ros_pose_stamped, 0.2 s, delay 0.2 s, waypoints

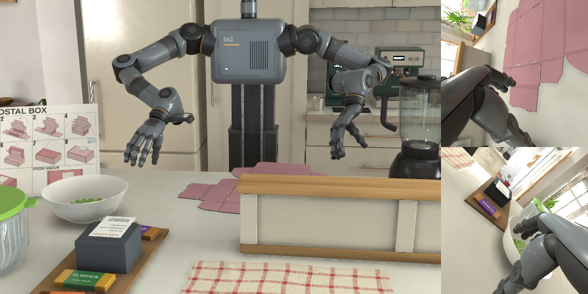R 665 -238 1039, 23 -20 -95, 95 -14 26, 96, tips 17 -13 122, 29 106 123, 6 107 125, -18 107 121. L 507 373 1051, 21 34 -92, -64 75 13, 96, tips 17 13 122, 29 -106 123, 6 -107 125, -18 -107 121. Base. Camera 2123 259 1515, -95 -17 -27, -18 98 -2
right_pose: {position: {x: 0.6649, y: -0.2377, z: 1.0387}, orientation: {x: 0.755, y: 0.637, z: 0.025, w: 0.154}}
right_gripper: {position: 0.0960}
right_thumb: {thumb_x: 0.0172, thumb_y: -0.0128, thumb_z: 0.1219}
right_index: {index_x: 0.0291, index_y: 0.1059, index_z: 0.1234}
right_middle: {middle_x: 0.0056, middle_y: 0.1070, middle_z: 0.1247}
right_ring: {ring_x: -0.0180, ring_y: 0.1073, ring_z: 0.1209}
left_pose: {position: {x: 0.5070, y: 0.3726, z: 1.0511}, orientation: {x: -0.327, y: 0.923, z: 0.127, w: 0.158}}
left_gripper: {position: 0.0960}
left_thumb: {thumb_x: 0.0169, thumb_y: 0.0126, thumb_z: 0.1220}
left_index: {index_x: 0.0291, index_y: -0.1060, index_z: 0.1235}
left_middle: {middle_x: 0.0056, middle_y: -0.1069, middle_z: 0.1246}
left_ring: {ring_x: -0.0180, ring_y: -0.1070, ring_z: 0.1210}
base: {forward: 0.0000, left: 0.0000, turn_left: 0.000}

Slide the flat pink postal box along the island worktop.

right_pose: {position: {x: 0.6502, y: -0.1970, z: 1.0371}, orientation: {x: 0.659, y: 0.736, z: -0.037, w: 0.150}}
right_thumb: {thumb_x: 0.0173, thumb_y: -0.0129, thumb_z: 0.1221}
right_index: {index_x: 0.0296, index_y: 0.1061, index_z: 0.1239}
right_middle: {middle_x: 0.0056, middle_y: 0.1058, middle_z: 0.1248}
right_ring: {ring_x: -0.0176, ring_y: 0.1074, ring_z: 0.1209}
left_pose: {position: {x: 0.5067, y: 0.3728, z: 1.0496}, orientation: {x: -0.329, y: 0.922, z: 0.128, w: 0.158}}
